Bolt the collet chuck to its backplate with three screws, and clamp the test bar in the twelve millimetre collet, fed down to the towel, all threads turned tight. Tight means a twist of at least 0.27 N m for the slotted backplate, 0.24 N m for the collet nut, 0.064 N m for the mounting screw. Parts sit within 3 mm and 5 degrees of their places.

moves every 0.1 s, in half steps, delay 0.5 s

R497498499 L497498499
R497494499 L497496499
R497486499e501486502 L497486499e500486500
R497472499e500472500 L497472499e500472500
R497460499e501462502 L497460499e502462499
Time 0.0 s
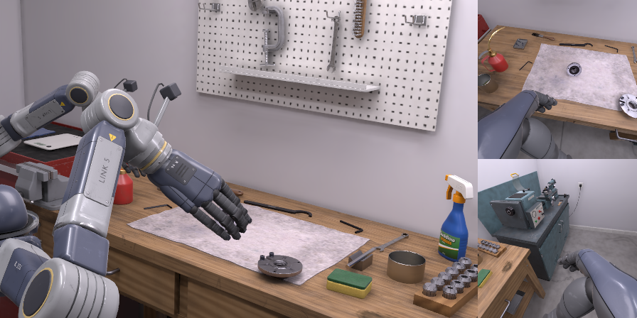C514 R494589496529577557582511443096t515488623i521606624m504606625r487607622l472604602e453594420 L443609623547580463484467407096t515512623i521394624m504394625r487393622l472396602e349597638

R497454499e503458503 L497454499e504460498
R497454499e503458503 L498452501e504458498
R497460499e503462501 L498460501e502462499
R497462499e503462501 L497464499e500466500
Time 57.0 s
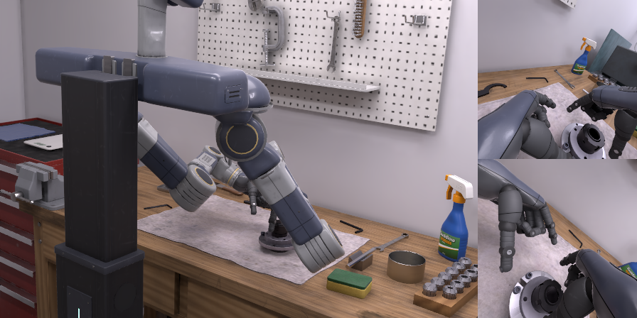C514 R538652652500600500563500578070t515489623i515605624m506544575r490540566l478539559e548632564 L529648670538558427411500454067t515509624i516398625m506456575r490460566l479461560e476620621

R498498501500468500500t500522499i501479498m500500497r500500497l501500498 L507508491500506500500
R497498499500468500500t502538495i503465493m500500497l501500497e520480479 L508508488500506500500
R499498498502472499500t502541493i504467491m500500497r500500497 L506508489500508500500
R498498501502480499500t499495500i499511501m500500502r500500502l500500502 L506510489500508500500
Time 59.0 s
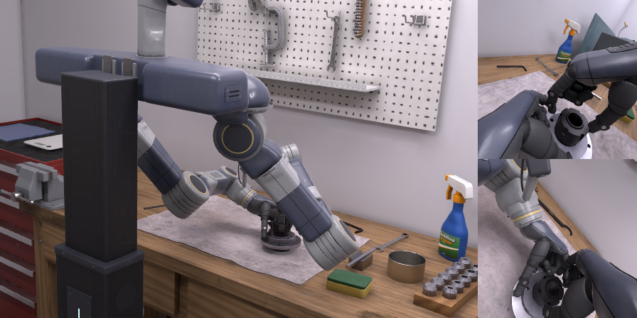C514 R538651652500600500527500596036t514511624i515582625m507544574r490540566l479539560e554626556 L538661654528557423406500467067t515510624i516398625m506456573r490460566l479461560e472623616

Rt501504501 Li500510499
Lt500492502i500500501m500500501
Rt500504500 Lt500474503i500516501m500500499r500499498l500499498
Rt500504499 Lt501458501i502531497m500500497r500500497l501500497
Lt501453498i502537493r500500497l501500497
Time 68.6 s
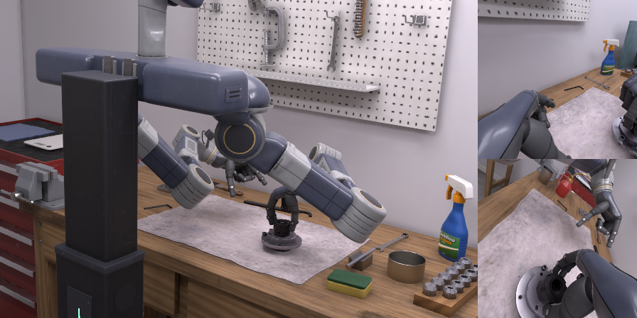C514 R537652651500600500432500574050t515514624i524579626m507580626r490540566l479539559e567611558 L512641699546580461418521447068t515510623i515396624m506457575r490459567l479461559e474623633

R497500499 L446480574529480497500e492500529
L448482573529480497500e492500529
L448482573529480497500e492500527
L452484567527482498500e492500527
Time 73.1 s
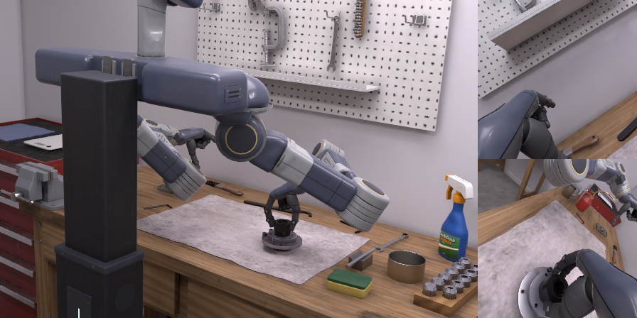C514 R537652650501600500406501535042t516517624i524574625m506575625r490541557l478541551e570606569 L480631747552578533445561443068t515510623i515396624m506457575r490459567l479461559e469624651

R494500502500484500500t498497500i500504500m500504500
Rt499498500i500503500m500504500
Rt499498500
hold
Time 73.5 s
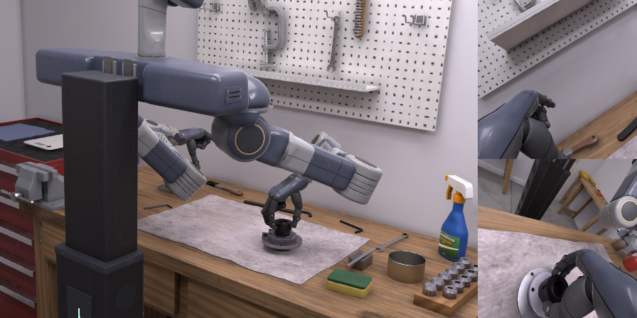C514 R537652651501600500409501459044t517515624i524574625m506576625r490542557l478541552e569599590 L480631747552579533445561443068t515510623i515396624m506457575r490459567l479461559e469624651

hold
Rt500501500i500502500r500500502l501500502
R499498498r500500504l501498503
Rr500499503l501499505
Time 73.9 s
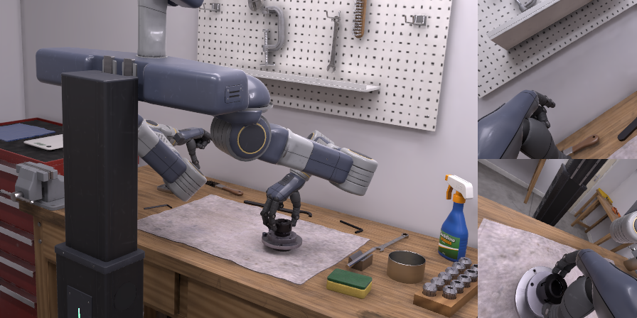C514 R536653651501600500412501453052t516512624i524578625m507580625r490541557l478541552e569597593 L480631747552578533445561443068t515510623i515396624m506457575r490459567l479461559e469624651

R499498498500502500500r500500502
R499498498500536500500r500500502l500500503
R499498498500580500500r500500502
R501498497500604500500r500500502e510534403
R501498497501608502500t499500500r500500502
R499498498501608502500r500500502l500500501e494532399
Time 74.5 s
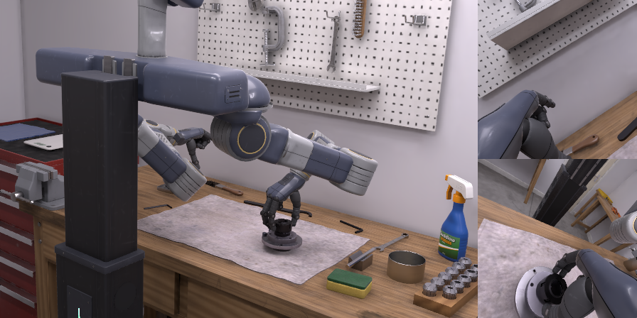C514 R537652651501600500412501453053t516512624i524580625m507580625r490541561l479539555e569597593 L480631747552579533445561443068t515510623i515396624m506457575r490459567l479461559e469624651

R499498498500608500500i499501500r500500502
R497498499500602500500
R497500499500598500500e481520437
R497500499500594500500
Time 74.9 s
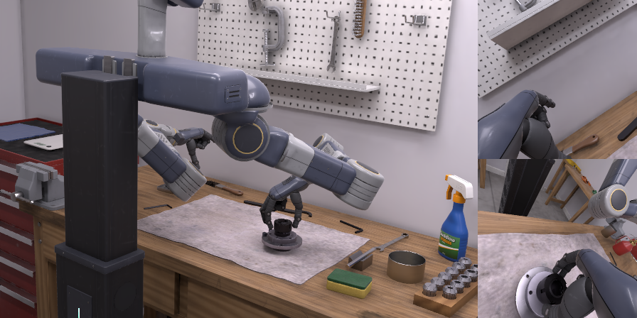C514 R537652651501600499400501502053t516512624i524580625m507580625r490540563l478539558e571602579 L480631747552579533445561443068t515510623i515396624m506457575r490459567l479461559e469624651

R495498498502592499500
R497498499500596500500
R498500501500602500500
R498500501499608498500
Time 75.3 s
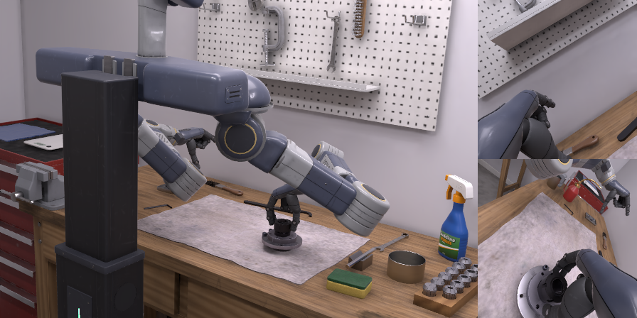C514 R537652651500600499432501574053t515512624i524581625m507580625r491540565l478539559e568609559 L480631747552578533445561443068t515510623i515396624m506457575r490459567l479461559e469624651

R500498500499610498500
R499500498499610498500t500505500i500495500m500495500
R498502496497608499500e455534607
R498502496497582499500t500505500i500495500m500495500
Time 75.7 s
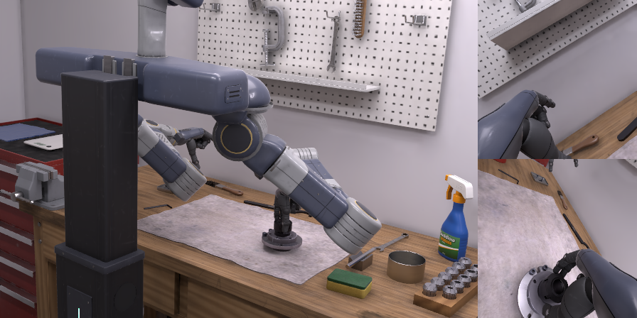C514 R537652651499600500498500600053t515512624i523581625m507580625r491540566l478539559e562616552 L480631747552579533445561443068t515510623i515396624m506457575r490459567l479461559e469624651

R498502496497500499500t500502500i500499500m500499500
R498502496497424499500t502518497i499492499m500492498r500500499l501500499e530482432
R500500494497396499500t503533491i499485497m499485495r500500497l501500497
R500500494499390498500t503540486i499481495m499480493e553448412
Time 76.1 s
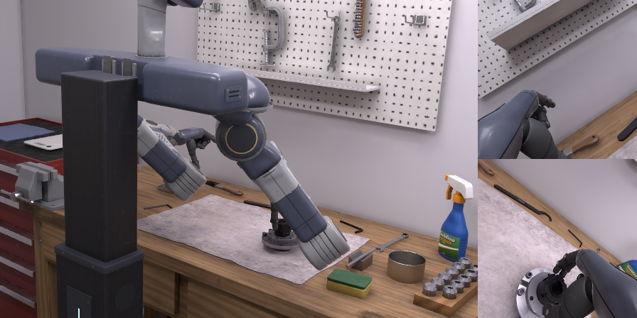C514 R537652652499600502572500570051t515513624i523580625m507579625r491540566l478539559e549631566 L480631747552579533445561443068t515510623i515396624m506457575r490459567l479461559e469624651

R498500496500390500500t501537488i498482496r500500497l501500497
R499502498498392501500i498481496m500479494r499500497
R499502498498398501500t499532490i498483496m500482494l500500498
R501500497501404502500t498526493i499487497m501485496r500500497l500500498
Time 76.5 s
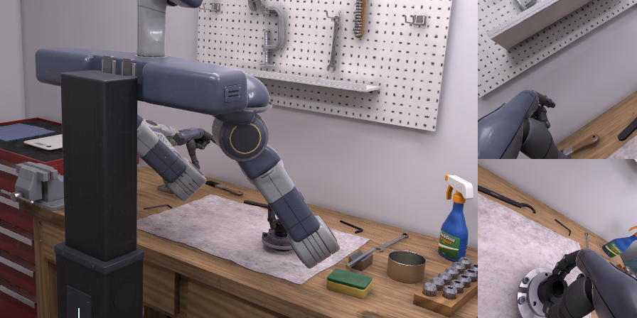C514 R537652652499600501576500565044t516517625i523576625m506577625r491540565l479539559e548632568 L480631748552579533445561443068t515510623i515396624m506457575r490459567l479461559e469624651

R502500499501404502500t498519495i499490498m501489497l500501498
R502500499500404500500t498516497i499493499m501490498r500501497l500501498
R500500500500400500500t498514497i499494499m500492498l500501498
R500500500501394502500m500491498
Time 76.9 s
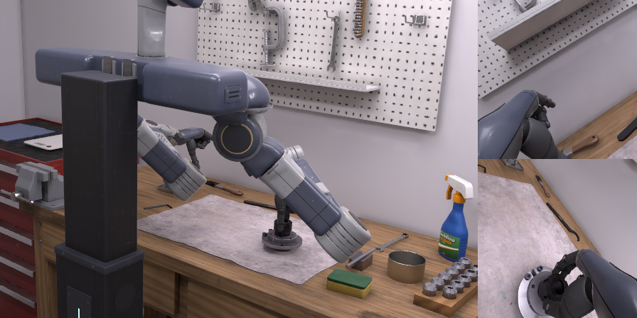C514 R536652651500600499504501600041t517519624i524575625m505576625r490540561l479539555e561618553 L480631747552578533445561443068t515510623i515396624m506457575r490459567l479461559e469624652

R500500500499392503500t498519497i499492499m500489498r500501499l500501499
R498500501498390501500t499523495i498489498m500487496e506466610
R496500502500388500500t499511498i499495499m500494498
R496500502500390500500t501500500i500501500m500501500r500499500l500499500e487462611
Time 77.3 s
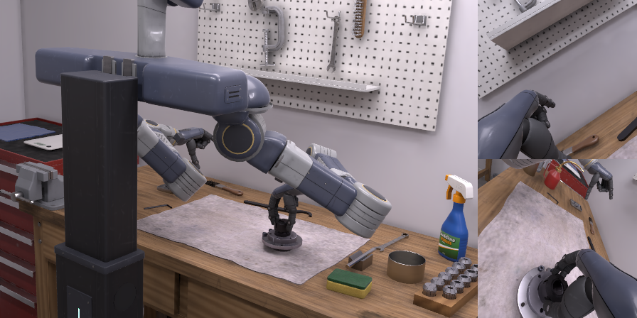C514 R537652651501600500437501578043t516518624i524575625m506576625r490540558l479540553e569607557 L480631747552578533445561443068t515510623i515396624m506457575r490459567l479461559e469624651

R496498502498418501500t500498500i500502500m500502500
R496498502498462501500t500498500i500503500m500503500
Rt499497500i500504500m500504500
Rm500503500
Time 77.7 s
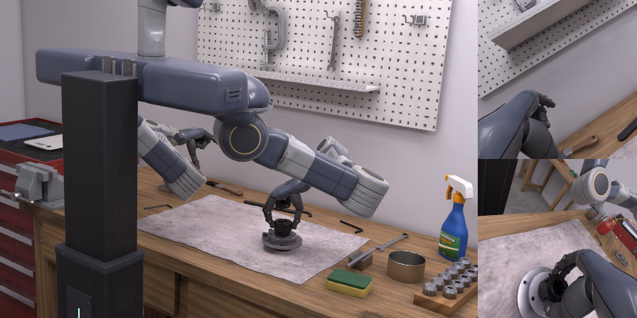C514 R537652651500600500400500498043t515517624i524574625m506576625r490542557l478541551e571599583 L480631747552579533445561443068t515510623i515396624m506457575r490459567l479461559e469624651

hold
Rr500499502l500500503
Rr500501505l501499503
Rt499500500r500500505l501499506
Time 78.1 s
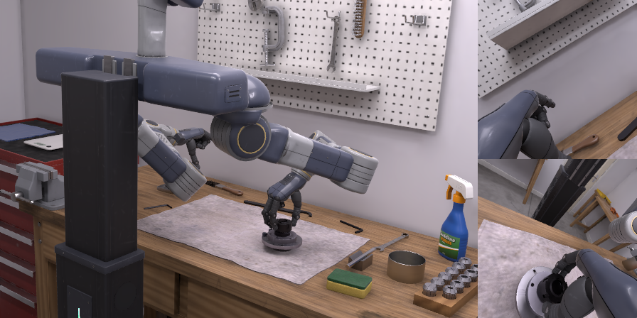C514 R537652651500600500412499453049t516514624i524577625m506579625r490541557l478540551e569596593 L480631748552579533445561443068t515510623i515396624m506457575r490459567l479461559e469624651

Rr500499504
Rr500499503
R499500498502514499500l500500502
R497500499501554497500r500500502e511514452
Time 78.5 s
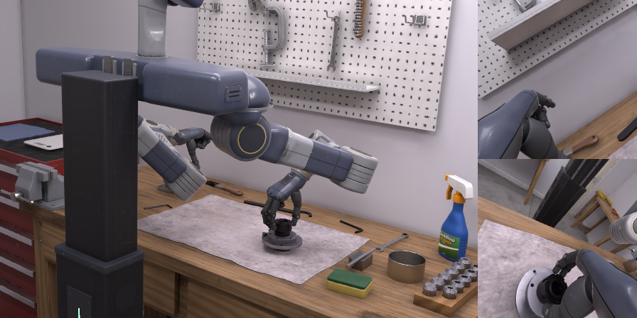C514 R537652651500600500412499452053t516513624i524580625m506581625r490540557l478540552e569596593 L480631747552578533445561443068t515510623i515396624m506457575r490459567l479461559e469624651

R497500499499592498500i500501500
R499498498500606500500r500500502l500500501e510532401
R499498498502608499500
R499498498502608499500e495526398
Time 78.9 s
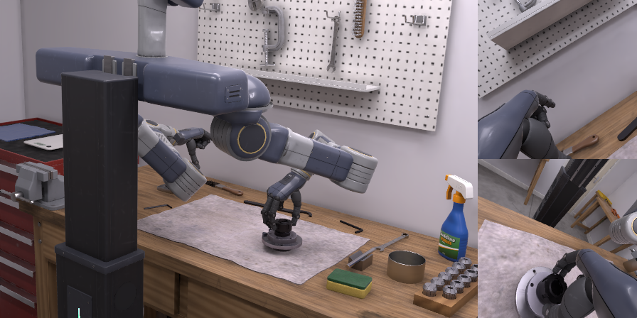C514 R537652651500600499412499452053t515512624i524580625m506581625r491539563l479539558e569596593 L480631747552579533445561443068t515510623i515396624m506457575r490459567l479461559e469624651

R497498499501608502500
R497498499501604502500r500501500e474538424
R497498499500600500500e466548443
R497500499500596500500
